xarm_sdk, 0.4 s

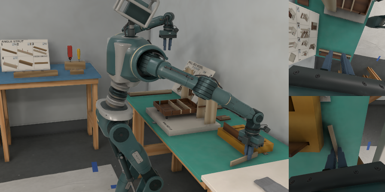R 451 -526 21, 0 0 -100, 22 -98 0, 7. L 400 330 390, 0 0 -100, -100 2 0, 24. Base. Camera -489 -1543 744, 35 88 -32, 93 -35 3
right.set_servo_cartesian([451.3, -526.4, 20.6, -179.7, 0.2, 12.5])
right.set_gripper_position(53)
left.set_servo_cartesian([399.6, 329.9, 390.2, 179.9, 0.0, -91.0])
left.set_gripper_position(184)
base.move(0.0, 0.0, 0.0)

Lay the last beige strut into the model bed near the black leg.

right.set_servo_cartesian([448.6, -511.9, 77.4, -179.7, 0.1, 12.6])
right.set_gripper_position(4)
left.set_servo_cartesian([399.5, 330.0, 390.2, 179.9, 0.0, -91.0])
base.move(0.1, 0.0, 0.0)
